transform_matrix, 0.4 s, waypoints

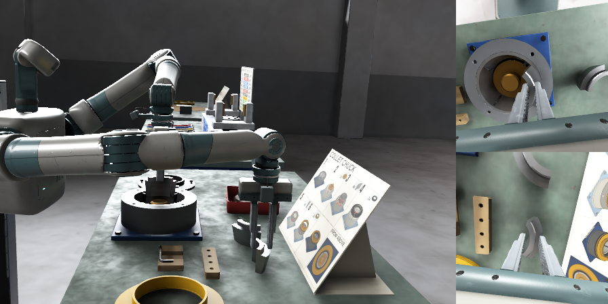R 789 -249 65, 0 0 -100, 99 13 0, 30. L 460 54 142, 0 0 -100, -19 98 1, 14. Base. Camera 757 -1365 520, -6 98 -20, 100 7 5
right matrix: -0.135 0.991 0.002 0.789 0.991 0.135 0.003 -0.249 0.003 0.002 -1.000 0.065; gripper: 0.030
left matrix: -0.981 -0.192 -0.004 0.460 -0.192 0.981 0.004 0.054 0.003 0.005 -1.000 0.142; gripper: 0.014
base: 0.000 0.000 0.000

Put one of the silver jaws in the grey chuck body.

right matrix: -0.135 0.991 0.002 0.788 0.991 0.135 0.002 -0.250 0.002 0.002 -1.000 0.065
left matrix: -0.981 -0.193 -0.004 0.461 -0.193 0.981 0.006 0.047 0.003 0.007 -1.000 0.110; gripper: 0.000
